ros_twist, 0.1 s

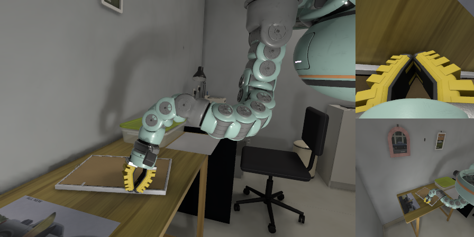R 552 238 33, 21 26 -94, 71 62 33, 0. Camera 284 684 327, 31 -93 -20, -95 -32 3

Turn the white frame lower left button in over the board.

twist: {linear: {x: 0.027, y: -0.020, z: 0.005}, angular: {x: 0.17, y: 0.14, z: -0.94}}
gripper: {position: 0.000}
